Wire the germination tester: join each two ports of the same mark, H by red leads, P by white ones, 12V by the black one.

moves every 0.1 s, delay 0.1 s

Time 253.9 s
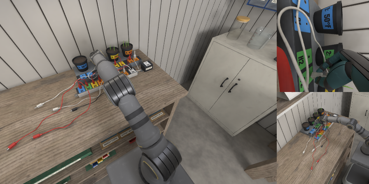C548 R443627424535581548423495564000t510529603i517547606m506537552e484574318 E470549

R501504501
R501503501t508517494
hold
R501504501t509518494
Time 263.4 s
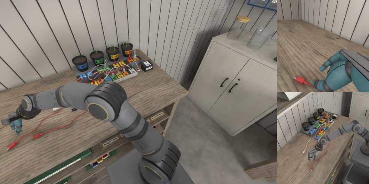C549 R367628308467580450417500555014t513521604i513558605m505537562e478566301 E470549

hold
R500502500
hold
hold
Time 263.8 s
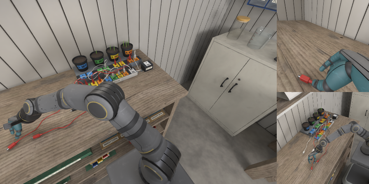C549 R365631306467579449416499554014t513521604i513558605m505537562e476568303 E470549

hold
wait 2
R497506495492500504500
R494513489485500509500
R491519484478501512500
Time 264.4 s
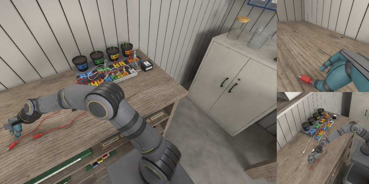C548 R365632305465577446415500553014t513521604i513558605m505537562e476569303 E470549

R491518484477501514500
R493515489482501511500
R496513495
R499510499
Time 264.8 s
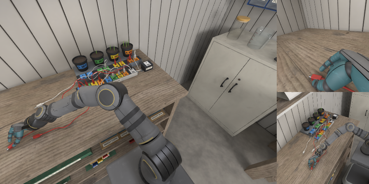C549 R361637299456558432416500554014t513521604i513558605m505537562e477581318 E470549

R500509500
hold
hold
hold
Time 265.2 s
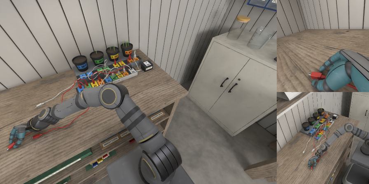C549 R361640299455556430416500554014t513521604i513558605m505537562e478586322 E470549

hold
Rt500502500i500497500
Rt500505500i500495500
Ri500495500
Rt500504500i500495500
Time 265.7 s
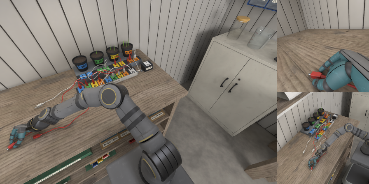C549 R361640299455556430416500554010t513524604i513555605m505537562e478586322 E470549

Rt500504500i500495500
Rt500504500i500495500
Rt500504500i501494500
Rt500501500i501496500
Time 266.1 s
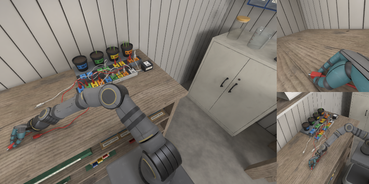C549 R361640299455556430416500554004t513528605i513550606m505537562e478586322 E470549

Rt500507498i501492497
Rt501515494i502485493m500500497
R501498500t502520492i503481491
R501493500
